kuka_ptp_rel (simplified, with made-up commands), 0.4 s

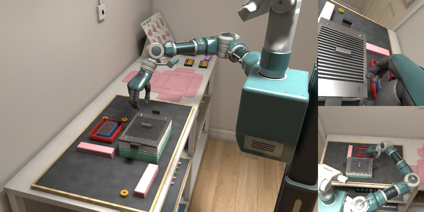R joints 91 56 -93 96 114 -60 -40, 535 -143 143, -4 0 -100, 28 96 -1, 40, tips 15 20 124, 24 74 125, 6 74 126, -9 40 66, -21 39 59. Torso joints 646. Base. Camera 20 855 743, 35 -81 -48, -91 -41 2

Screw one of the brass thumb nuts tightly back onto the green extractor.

PTP_REL {A1 -1.72, A2 2.49, A3 -2.35, A4 -9.85, A5 -3.51, A6 6.62, A7 6.16}
GRIP(39.9)
